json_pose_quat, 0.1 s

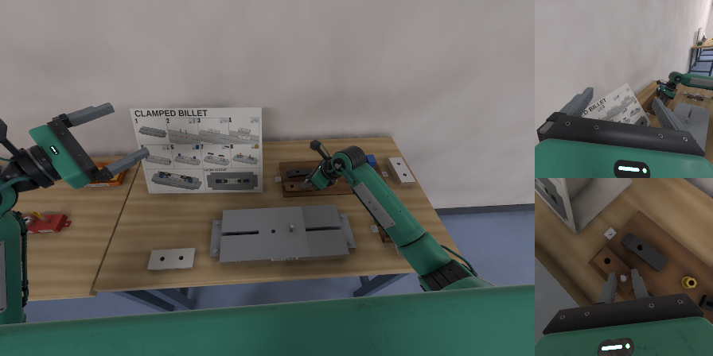R 605 -180 897, 32 39 -86, 79 -61 1, 28. L 489 252 1254, 67 -73 -7, -70 -61 -37, 110. Base. Head -4 52. Camera 129 -5 1544, 61 -4 -79, -7 -100 0
{"right": {"position": [0.605, -0.180, 0.897], "rotation": [0.109, -0.867, -0.425, -0.237], "gripper": 0.028}, "left": {"position": [0.489, 0.252, 1.254], "rotation": [0.153, 0.603, -0.414, 0.664], "gripper": 0.110}, "base": [0.000, 0.000, 0.000], "head": [-0.069, 0.907]}

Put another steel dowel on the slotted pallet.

{"right": {"position": [0.606, -0.180, 0.897], "gripper": 0.000}, "head": [-0.066, 0.907]}
